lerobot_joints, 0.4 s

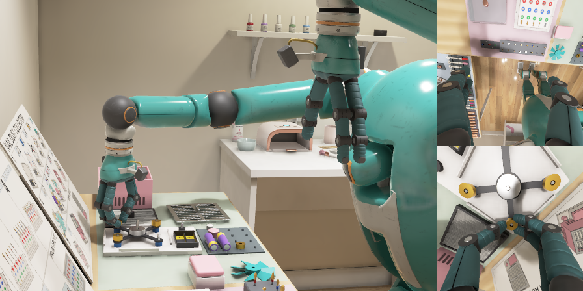R joints 91 43 -54 63 73 -95 -2, 630 -194 43, 0 -2 -100, 78 62 -1, 10, tips 0 -14 144, 12 13 146, -12 13 146. L joints 115 94 -56 114 -60 111 -35, 383 302 318, 0 0 -100, 0 -100 0, 126, tips 0 75 145, 12 -74 147, -12 -74 147. Torso joints 419. Base. Camera 746 1070 481, -25 -95 -21, -97 25 4
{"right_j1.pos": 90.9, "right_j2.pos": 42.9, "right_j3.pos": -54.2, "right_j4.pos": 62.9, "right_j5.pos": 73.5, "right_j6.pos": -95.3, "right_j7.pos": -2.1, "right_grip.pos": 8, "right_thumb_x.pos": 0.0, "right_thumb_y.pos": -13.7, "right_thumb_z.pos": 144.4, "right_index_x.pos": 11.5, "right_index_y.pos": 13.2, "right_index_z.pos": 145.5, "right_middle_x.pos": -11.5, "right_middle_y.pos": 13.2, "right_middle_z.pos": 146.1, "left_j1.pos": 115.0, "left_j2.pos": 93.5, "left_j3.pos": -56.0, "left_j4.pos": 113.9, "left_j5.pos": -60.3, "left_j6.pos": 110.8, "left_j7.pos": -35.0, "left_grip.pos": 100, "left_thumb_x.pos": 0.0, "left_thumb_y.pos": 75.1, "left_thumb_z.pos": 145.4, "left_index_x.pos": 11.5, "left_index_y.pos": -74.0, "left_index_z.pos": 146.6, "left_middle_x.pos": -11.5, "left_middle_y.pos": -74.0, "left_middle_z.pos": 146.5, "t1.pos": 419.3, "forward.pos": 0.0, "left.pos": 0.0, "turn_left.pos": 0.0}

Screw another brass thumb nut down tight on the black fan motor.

{"right_j1.pos": 89.8, "right_j2.pos": 41.9, "right_j3.pos": -50.9, "right_j4.pos": 63.0, "right_j5.pos": 70.9, "right_j6.pos": -96.9, "right_j7.pos": 46.7, "right_grip.pos": 0, "right_thumb_x.pos": 0.0, "right_thumb_y.pos": -4.0, "right_thumb_z.pos": 139.7, "right_index_x.pos": 11.5, "right_index_y.pos": 7.2, "right_index_z.pos": 143.5, "right_middle_x.pos": -11.5, "right_middle_y.pos": 4.3, "right_middle_z.pos": 142.5, "left_j1.pos": 115.1, "left_j2.pos": 93.5, "left_j3.pos": -55.9, "left_j4.pos": 113.8, "left_j5.pos": -60.2, "left_j6.pos": 111.0, "left_j7.pos": -35.0, "left_grip.pos": 100, "left_thumb_x.pos": 0.0, "left_thumb_y.pos": 75.1, "left_thumb_z.pos": 145.4, "left_index_x.pos": 11.5, "left_index_y.pos": -74.0, "left_index_z.pos": 146.5, "left_middle_x.pos": -11.5, "left_middle_y.pos": -74.0, "left_middle_z.pos": 146.5, "t1.pos": 418.7, "forward.pos": 0.0, "left.pos": -0.1, "turn_left.pos": 0.0}
